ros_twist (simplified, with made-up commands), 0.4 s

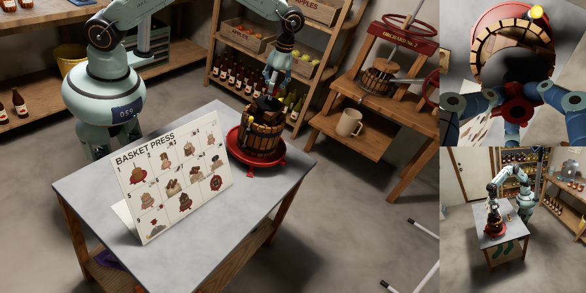R 524 336 1074, 3 -2 -100, 99 -17 3, 25, tips 0 -15 145, 19 10 146, -22 12 147. Base. Camera 960 -598 1634, -41 63 -66, 75 65 15

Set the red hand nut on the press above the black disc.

twist: {linear: {x: 0.001, y: 0.001, z: -0.026}, angular: {x: -0.02, y: -0.01, z: -0.13}}
gripper: {position: 0.010}
thumb: {thumb_x: 0.000, thumb_y: 0.000, thumb_z: 0.000}
index: {index_x: 0.000, index_y: 0.000, index_z: 0.000}
middle: {middle_x: 0.000, middle_y: 0.000, middle_z: 0.000}
cmd_vel: {linear: {x: 0.000, y: 0.000}, angular: {z: 0.000}}
